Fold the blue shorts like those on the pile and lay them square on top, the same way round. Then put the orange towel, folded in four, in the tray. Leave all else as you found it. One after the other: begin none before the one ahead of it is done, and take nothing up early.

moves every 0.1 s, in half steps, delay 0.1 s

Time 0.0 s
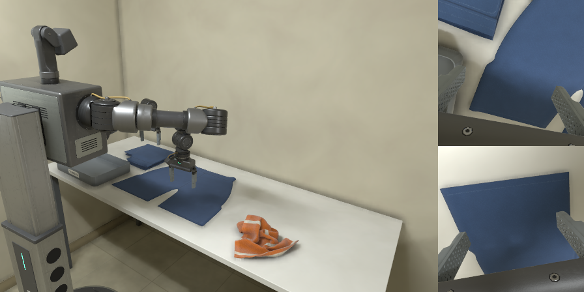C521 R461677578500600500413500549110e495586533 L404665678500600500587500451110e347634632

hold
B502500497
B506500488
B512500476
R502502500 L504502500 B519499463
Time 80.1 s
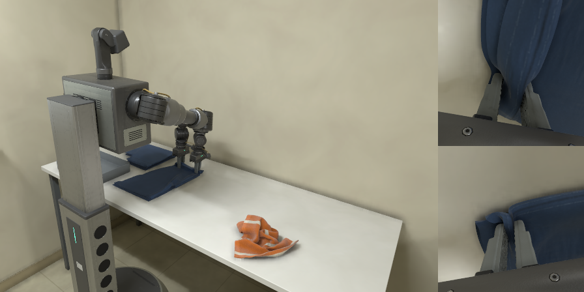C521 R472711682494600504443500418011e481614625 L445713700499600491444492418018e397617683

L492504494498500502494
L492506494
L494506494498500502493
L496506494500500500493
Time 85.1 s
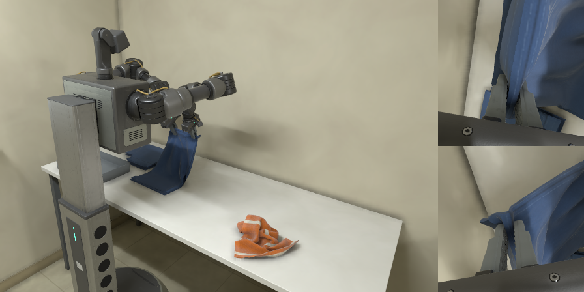C521 R468647669517588544450546427011e505562612 L441650688535588531449546427011e380561706

R499442486506500496500e486432491 L496442488506500496500e507426472
R499442486506502494500e488444490 L496442488508500494500e507432472
R499442484506502494500e484438489 L497442486508500494500e505432468
R497444484506500494500e479428485 L497442484506500496500e503428464
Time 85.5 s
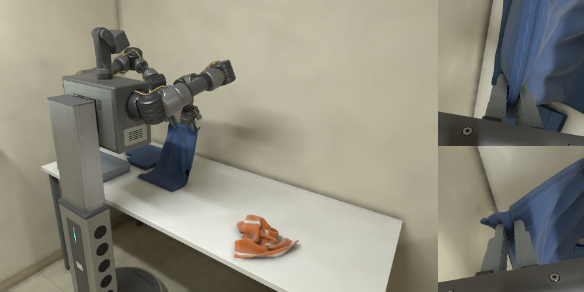C521 R467637667520586547451550429011e503552610 L440639686538586535451551429011e381550702

R497444484506500494500e481432481 L497442486506500496500e499432466
R499442484506500494500e485444479 L497442486506500496500
R499442486506500496500e487450477 L497442486506500494500
R498442488506500496500e481440473 L496440488508500494500
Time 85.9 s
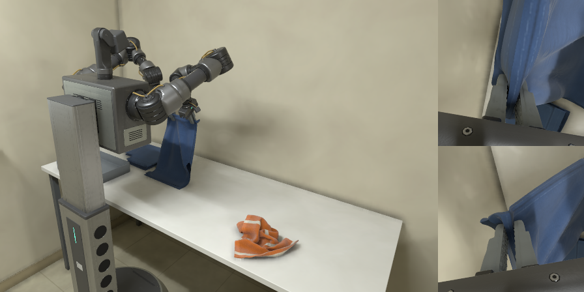C521 R467623664523582552453556432011e498536605 L439626682540583539453556432011e380534694

R496442488506500496500e471434473 L496442490508500496500e487442465
R496440490506500494500e473438471 L496440492506500496500e482434457
R494442490506500496500e479450471 L492440492504500496500e475440463
R496442492504502496500 L494440492504500496500
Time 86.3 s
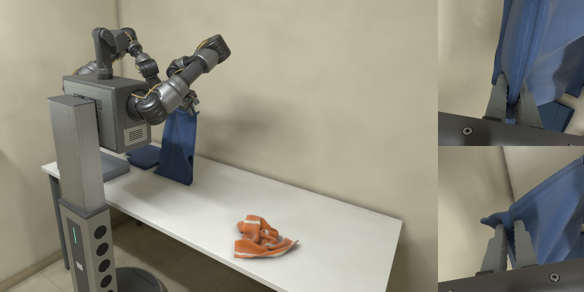C521 R466611662525579556455561435011e494524599 L439614680543579543455560434011e377522686

R496442494504500496500 L496442494504500496500
R498444496504500496500 L496446496504500498500
R498452496 L496450496504500498500
R498462496504500498500 L496460498504500498500
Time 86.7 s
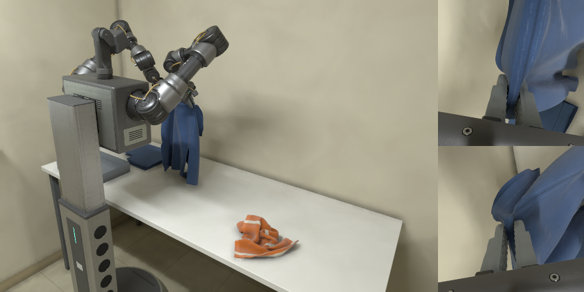C521 R465600661527577558456563436011e491517593 L438603679544577545456563436011e372515683

R498472496 L496472498504500498500
R500484498 L498486500
hold
hold
